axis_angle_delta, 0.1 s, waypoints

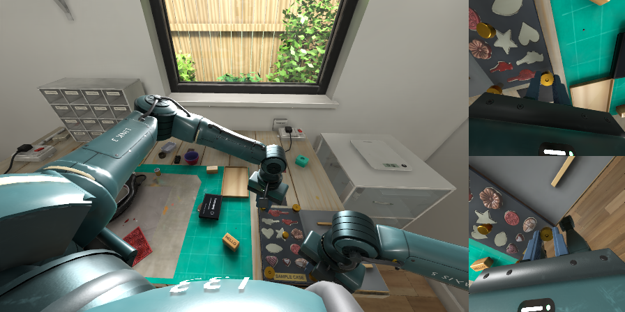R 313 -78 54, -1 0 -100, -27 -96 1, 23. L 441 104 52, 0 2 -100, 7 100 2, 23. Base. Head 28 40. Camera 105 39 547, 68 36 -64, 46 -89 0

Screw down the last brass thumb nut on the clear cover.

right position: -0.1 0.0 0.0; rotation: -0.02 -0.01 -1.00 23.0; gripper: 1.4
left position: 0.0 0.1 0.0; rotation: 0.00 0.05 -1.00 23.0; gripper: 1.3
base: 0.0 0.0 0.0
head: -0.2 0.0
